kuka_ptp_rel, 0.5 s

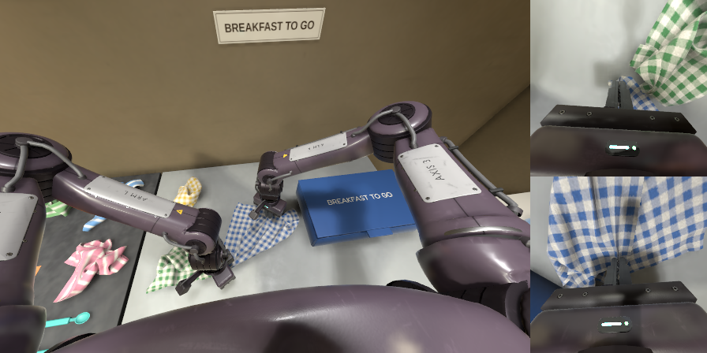R joints 90 17 -123 93 -57 -2 24, 441 -70 14, 0 0 -100, 63 78 0, 2. L joints 92 24 -130 128 -57 -22 -52, 258 107 27, 0 1 -100, 86 50 0, 2. Torso joints 765. Base. Head -8 52. Camera 129 -10 669, 61 -9 -79, -14 -99 0

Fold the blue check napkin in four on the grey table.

R: PTP_REL {A1 1.65, A2 1.01, A3 1.17, A4 2.33, A5 -1.63, A6 0.72, A7 1.04}
R: GRIP(0.0)
L: PTP_REL {A1 -0.02, A2 -0.01, A3 -0.02, A4 0.13, A5 -0.02, A6 -0.15, A7 0.12}
L: GRIP(3.8)
